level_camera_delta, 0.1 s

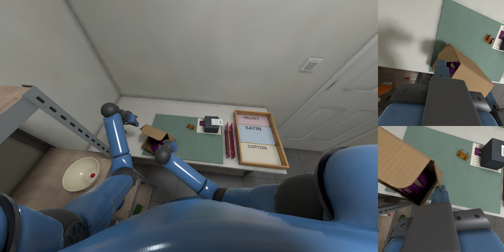R -110 714 363, 3 76 65, 95 -23 23, 2. L -334 652 470, 16 93 32, 99 -15 -6, 0. Base. Head -7 55. Camera 896, 0 82 57, 100 0 0

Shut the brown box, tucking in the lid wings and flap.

R507500511500494500503 L500499500501503502528 B500500500 E500500
